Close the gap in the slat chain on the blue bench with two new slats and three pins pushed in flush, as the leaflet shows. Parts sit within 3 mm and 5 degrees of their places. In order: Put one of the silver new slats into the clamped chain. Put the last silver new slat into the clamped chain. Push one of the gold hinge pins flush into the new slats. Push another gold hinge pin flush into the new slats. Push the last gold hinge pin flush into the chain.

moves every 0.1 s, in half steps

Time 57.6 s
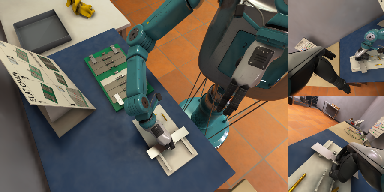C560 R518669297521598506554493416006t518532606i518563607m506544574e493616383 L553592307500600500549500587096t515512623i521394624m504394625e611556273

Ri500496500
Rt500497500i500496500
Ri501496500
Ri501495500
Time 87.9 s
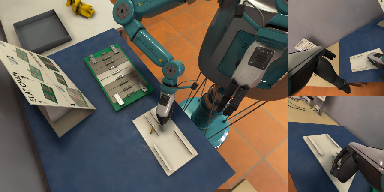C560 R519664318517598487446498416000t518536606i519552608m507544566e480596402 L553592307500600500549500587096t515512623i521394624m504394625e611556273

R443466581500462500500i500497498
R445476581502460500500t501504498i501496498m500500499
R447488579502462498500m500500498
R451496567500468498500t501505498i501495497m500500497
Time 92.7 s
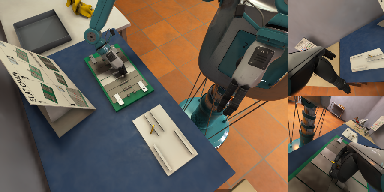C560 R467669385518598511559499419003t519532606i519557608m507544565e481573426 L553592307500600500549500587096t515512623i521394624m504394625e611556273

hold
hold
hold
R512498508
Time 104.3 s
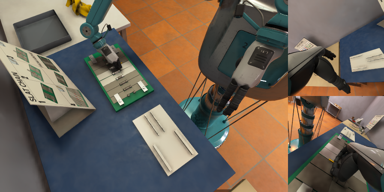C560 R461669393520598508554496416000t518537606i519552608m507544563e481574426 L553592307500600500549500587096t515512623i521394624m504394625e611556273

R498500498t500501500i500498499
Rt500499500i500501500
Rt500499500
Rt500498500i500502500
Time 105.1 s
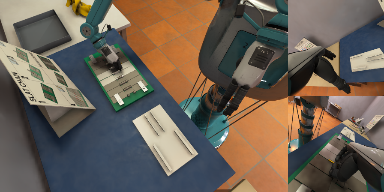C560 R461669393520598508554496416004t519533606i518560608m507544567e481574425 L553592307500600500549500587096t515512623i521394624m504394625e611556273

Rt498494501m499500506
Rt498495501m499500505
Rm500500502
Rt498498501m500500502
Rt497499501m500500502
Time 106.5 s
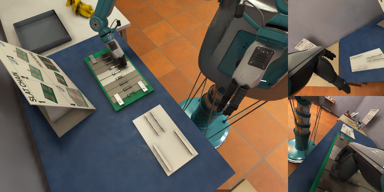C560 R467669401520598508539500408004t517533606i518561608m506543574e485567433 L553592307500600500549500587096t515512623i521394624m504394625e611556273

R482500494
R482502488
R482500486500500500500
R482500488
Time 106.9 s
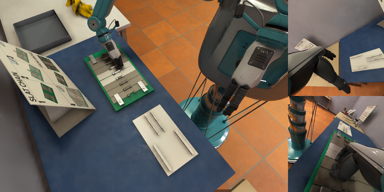C560 R463669399519598508536500407003t517533606i518561608m506543574e484569432 L553592307500600500549500587096t515512623i521394624m504394625e611556273

R482500488
R482500488
R486502488
R488500492
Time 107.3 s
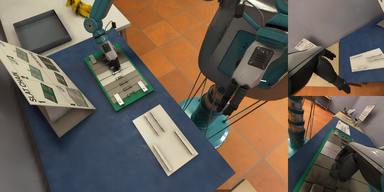C560 R460669397519598508536500407003t517533606i518560608m506543574e483571429 L553592307500600500549500587096t515512623i521394624m504394625e611556273

R490500494
hold
R496500498
hold
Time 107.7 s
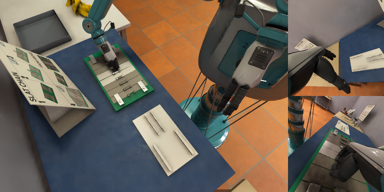C560 R459669396520598508537500407003t517533606i518560608m506543574e483571429 L553592308500600500549500587096t515512623i521394624m504394625e611556273

hold
R502498502
R504496504
R504490504
R502484502500502500500t500496501i499504500
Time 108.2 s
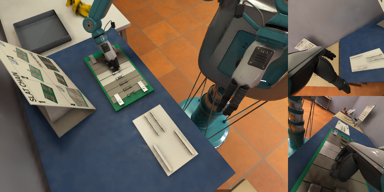C560 R459668397519598508536500407003t517533606i518561608m506543574e483570430 L553592307500600500549500587096t515512623i521394624m504394625e611556273

R500472504500504500500t500491502i499509500
R500462506500508500500t499486501i498514500
R500454510500512500500t498488501i498513500
R498450512500514500500t498491501
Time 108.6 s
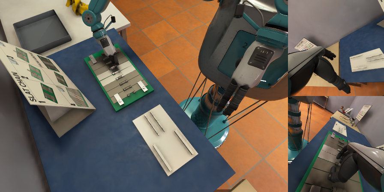C560 R459660398519598507531500405022t517521607i516573608m506543574e486565435 L553592307500600500549500587096t515512623i521394624m504394625e611556273

R498448512500516500500t499496499e526470536
R498448512500516498500e528476536
R500454512498516498500e528482534
R500462510498514500500t500499500e526492532
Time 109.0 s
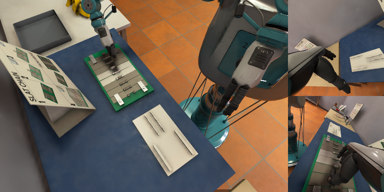C560 R459649400520598504520500402027t516518606i516577608m506543574e492559442 L553592307500600500549500587096t515512623i521394624m504394625e611556273

R500478506500508500500e516500520
R500490502e508504510
Re502502502
hold
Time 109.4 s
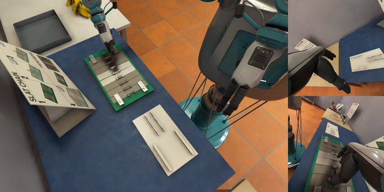C560 R459646401520598503516500401028t516517607i516577608m506543574e495559445 L553592307500600500549500587096t515512623i521394624m504394625e611556273

hold
hold
hold
hold
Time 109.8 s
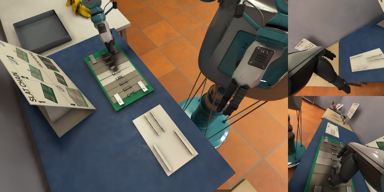C560 R459646401520598503516500401028t516517607i516577608m506543574e495559445 L553592307500600500549500587096t515512623i521394624m504394625e611556273

hold
hold
hold
hold
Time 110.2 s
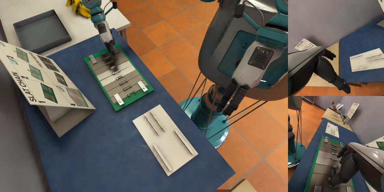C560 R459646401520598503516500401028t516517607i516577608m506543574e495559445 L553592307500600500549500587096t515512623i521394624m504394625e611556273

done
